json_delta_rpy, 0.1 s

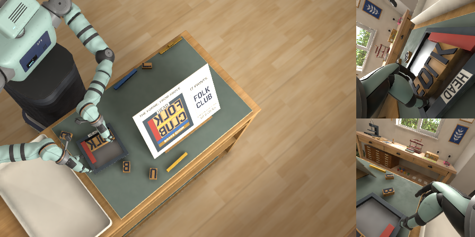R 578 -282 153, 16 42 -89, 94 -34 0, 42, tips 13 2 105, 13 76 105, 5 36 62. L 552 -103 43, 11 24 -97, -91 42 0, 31, tips 12 -9 104, 13 -67 105, 5 -38 53. Base. Camera 1037 -436 1814, -14 31 -94, 84 54 6

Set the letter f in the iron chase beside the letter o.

{"right": {"grip": 0.51}, "left": {"grip": 0.44, "thumb": {"thumb_x": -0.2, "thumb_y": 2.2, "thumb_z": 0.1}, "index": {"index_x": 0.3, "index_y": -3.0, "index_z": 0.1}}}
